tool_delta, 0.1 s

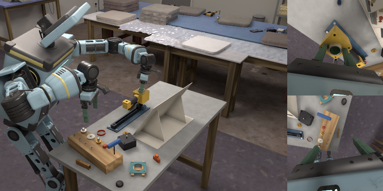R -224 727 1152, 0 100 0, -19 0 -98, 110. L 3 888 1695, -17 98 2, -9 0 -100, 51. Base. Camera 1042, 1 48 88, 100 -2 0

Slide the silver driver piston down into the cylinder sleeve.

R500500500 L498500495500500500500 B500500500
